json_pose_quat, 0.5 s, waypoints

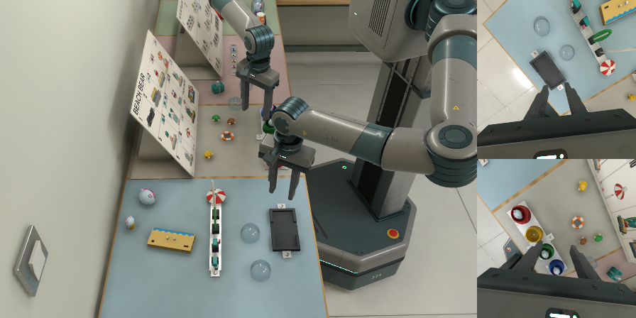R 465 -32 102, 1 1 -100, 52 -85 0, 71. L 534 319 127, 0 0 -100, 69 -73 0, 42. Base. Camera 928 1011 1061, -25 -65 -72, -93 36 1
{"right": {"position": [0.465, -0.032, 0.102], "rotation": [0.003, -0.963, -0.271, -0.005], "gripper": 0.071}, "left": {"position": [0.534, 0.319, 0.127], "rotation": [0.002, 0.929, 0.369, -0.001], "gripper": 0.042}, "base": [0.000, 0.000, 0.000]}

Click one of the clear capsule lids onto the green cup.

{"right": {"position": [0.475, -0.182, 0.083], "rotation": [-0.002, -0.986, -0.168, -0.001]}}
